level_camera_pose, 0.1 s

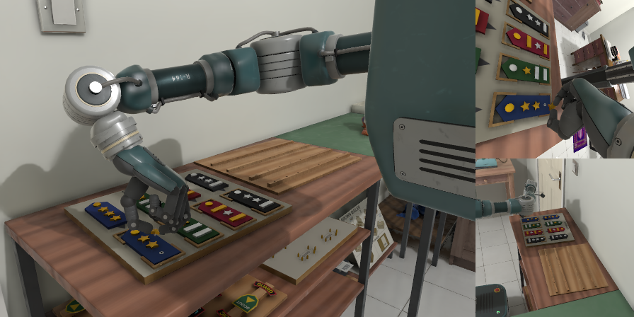R -124 274 476, -11 96 -25, 98 15 15, 2, tips 18 33 107, 19 56 109, 7 44 67, -10 41 60, -22 41 55. Base. Camera 1175, 0 30 95, 100 1 0
R469568369489596475598515515002t500500500i500500500m500500500r500500500l500500500 B500500500

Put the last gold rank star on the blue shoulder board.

R470569369495598481594511531000t500502498i501496498l500499501
